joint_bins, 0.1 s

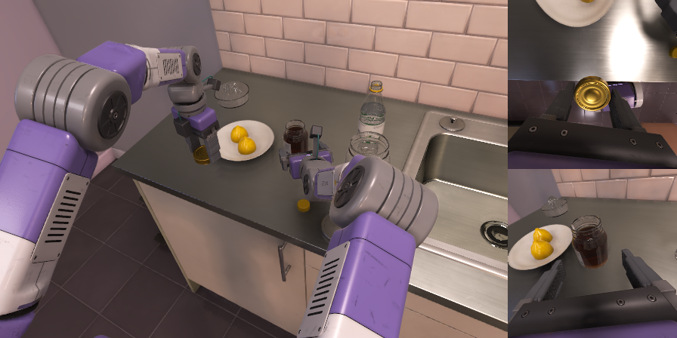R joints 4 75 10 72 151 25 -13, 726 7 969, 81 44 -38, 48 -88 0, 94. L joints -23 56 -45 69 18 63 148, 574 198 1061, 0 0 -100, -33 -95 0, 58. Torso joints 331. Camera 59 -196 1594, 64 34 -69, 36 -93 -12

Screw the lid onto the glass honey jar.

128 128 128 128 128 128 128 255 128 128 128 128 128 128 128 131 128
